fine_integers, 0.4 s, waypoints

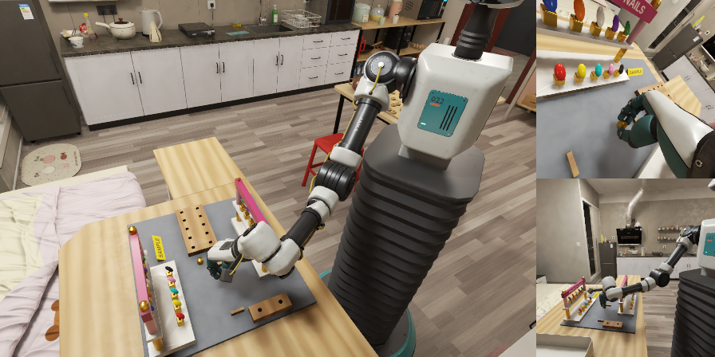R 560 -336 58, 0 0 -100, 6 -100 0, 11, tips 14 34 124, 25 60 126, 6 60 125, -10 40 62, -21 39 56. Base. Camera 929 23 801, -67 -42 -62, -56 83 5
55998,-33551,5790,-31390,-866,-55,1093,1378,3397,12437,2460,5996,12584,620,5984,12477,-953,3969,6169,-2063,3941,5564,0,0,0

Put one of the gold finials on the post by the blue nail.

53642,-31982,14637,-30452,-7881,-21,0,1690,4698,12038,2270,5095,12287,623,5482,12271,-947,4070,5723,-2065,3993,5268,-13,-10,0
